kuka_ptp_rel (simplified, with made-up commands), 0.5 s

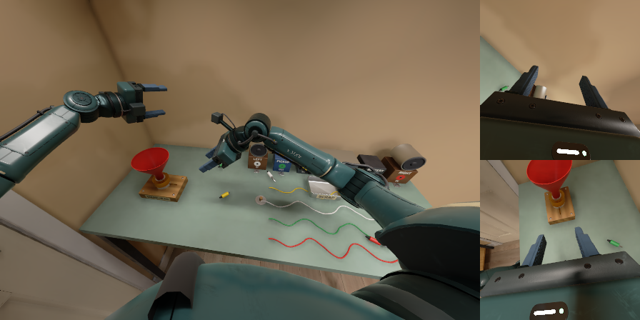R joints 50 33 -48 106 -111 66 -11, 507 -28 180, 31 67 -67, 91 -42 1, 56. L joints 76 30 -64 63 119 -35 -155, 710 82 313, 57 -79 -23, -10 -35 93, 79. Torso joints 417. Base. Head -16 42. Camera 110 -24 532, 71 -21 -67, -28 -96 0

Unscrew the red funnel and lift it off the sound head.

R: PTP_REL {A1 0.06, A2 -0.03, A3 0.02, A4 -0.08, A5 0.06, A6 0.05, A7 -0.03}
L: PTP_REL {A1 17.07, A2 -3.91, A3 -19.80, A4 -4.66, A5 -12.17, A6 -36.10, A7 -0.72}
